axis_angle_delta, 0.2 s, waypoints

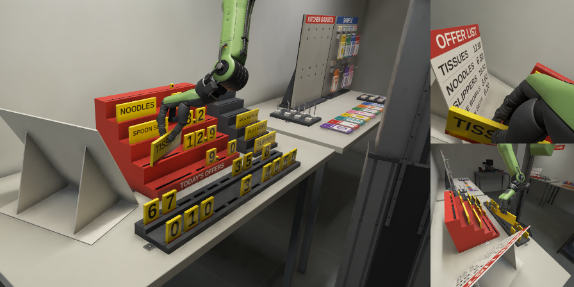R 191 -611 210, 19 -18 -96, -6 -98 17, 3, tips 15 37 125, 24 54 126, 7 56 125, -11 44 55. Base. Camera 927 -187 526, -86 -35 -36, -39 92 7

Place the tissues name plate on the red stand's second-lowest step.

position: -4.0 -1.3 -1.9; rotation: 0.17 0.16 -0.97 4.5; gripper: 0.0; thumb: 0.3 1.6 -0.6; index: -0.2 -0.9 -0.3; middle: -0.1 -0.6 -0.3; ring: 0.0 0.0 0.0
